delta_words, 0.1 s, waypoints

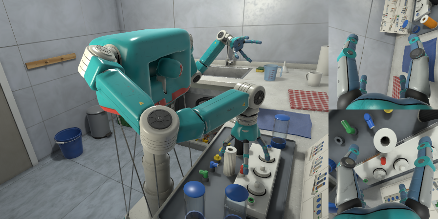R 231 443 588, 1 100 0, 97 -1 -26, 126, tips 0 -71 123, 89 0 115, 0 71 124, -88 0 115. L 434 204 1174, 39 23 -89, -87 41 -28, 126, tips 0 73 123, 73 0 123, 0 -73 123, -73 0 123. Base. Camera 566, -3 40 91, 100 7 0

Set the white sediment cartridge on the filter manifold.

R right 0t500498499i506500496m500502499r494500495 L down 1 tipaway 0 B500500499
